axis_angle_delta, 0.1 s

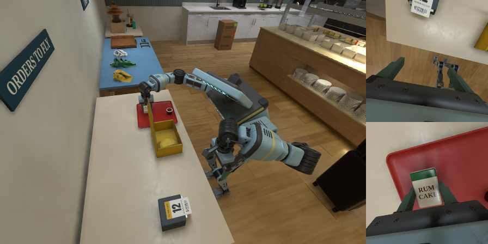R 625 -369 36, 0 -15 -99, -100 6 -1, 57. L 414 393 263, 0 0 -100, 0 -100 0, 110. Base. Camera 712 734 893, -25 -69 -68, -95 30 5

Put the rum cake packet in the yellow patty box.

right position: -0.5 0.6 2.6; rotation: 0.00 -0.01 1.00 4.2; gripper: 5.5
left position: 0.0 0.0 0.0
base: 0.0 0.0 0.0
